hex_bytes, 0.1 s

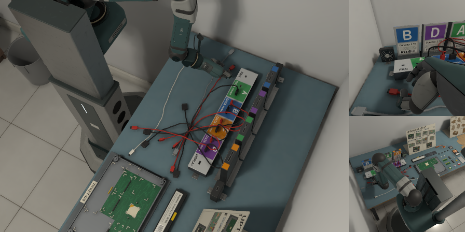R 113 1399 909, 57 71 41, 59 0 -81, 12, tips 17 28 106, 17 66 108, 6 44 74. Base. Camera 1431, -7 89 45, 100 7 0

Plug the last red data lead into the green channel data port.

7FD7FD7FD7FB7F7804DF7800800800800800800800800800800800800
